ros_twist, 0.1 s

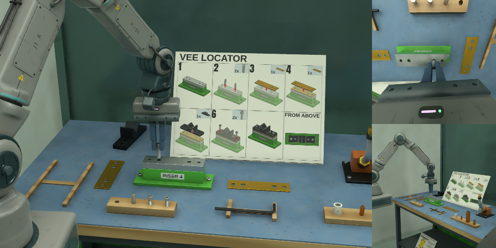R 490 -257 103, 0 0 -100, 0 100 0, 9. Base. Camera -792 -426 716, 92 7 -40, 7 -100 -1

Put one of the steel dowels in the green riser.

twist: {linear: {x: 0.004, y: -0.003, z: -0.030}, angular: {x: 0.00, y: 0.00, z: 0.00}}
gripper: {position: 0.000}
cmd_vel: {linear: {x: 0.000, y: 0.000}, angular: {z: 0.00}}
